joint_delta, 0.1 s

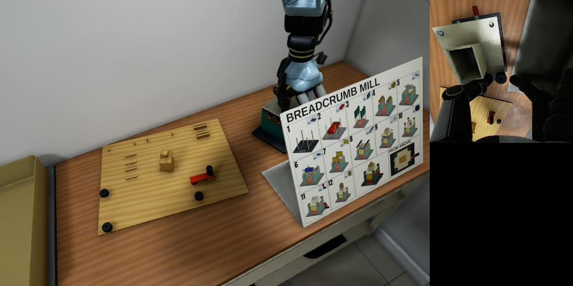R joints -26 48 -48 113 49 45 123, 634 -118 147, -5 -1 -100, -99 -9 5, 35, tips 0 -30 176, 30 124 157, 0 28 178, -30 124 157. Torso joints 627. Base. Camera 220 311 653, 62 -25 -74, -45 -89 -8

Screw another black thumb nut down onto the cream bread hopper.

R495493492500492507506500t500499500i500500500r500501500
